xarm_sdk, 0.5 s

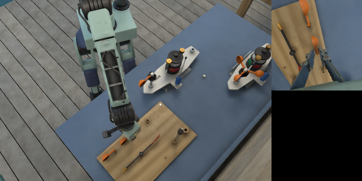R 590 -30 59, -3 7 -100, -91 -42 0, 20. Base. Camera 867 -96 1004, -45 15 -88, 31 95 0
arm.set_servo_cartesian([589.7, -29.8, 59.2, 179.9, 4.2, -65.1])
arm.set_gripper_position(123)
base.move(0.0, 0.0, 0.0)

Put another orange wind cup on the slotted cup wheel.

arm.set_servo_cartesian([589.4, -30.1, 58.0, 180.0, 4.1, -65.2])
arm.set_gripper_position(6)
base.move(0.0, 0.1, 0.0)
